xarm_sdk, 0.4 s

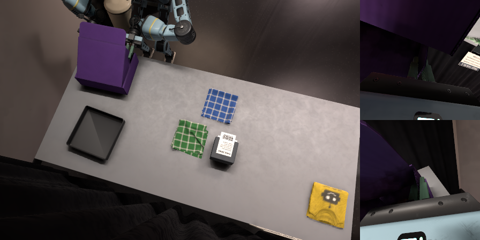R 565 -138 971, 100 -7 -2, -7 -99 -15, 2. L 546 118 950, 100 8 -2, -8 99 -14, 11. Base. Camera 1166 643 2142, -28 -12 -95, -28 96 -4
right.set_servo_cartesian([565.0, -137.6, 970.6, -95.7, -81.1, -88.1])
right.set_gripper_position(17)
left.set_servo_cartesian([545.8, 118.3, 949.9, -96.6, 81.8, -91.9])
left.set_gripper_position(86)
base.move(0.0, 0.0, 0.0)

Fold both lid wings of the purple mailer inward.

right.set_servo_cartesian([565.0, -136.7, 968.9, -102.3, -80.5, -81.1])
right.set_gripper_position(0)
left.set_servo_cartesian([542.0, 125.1, 933.7, -100.9, 77.8, -96.2])
left.set_gripper_position(85)
base.move(0.1, 0.0, 0.0)
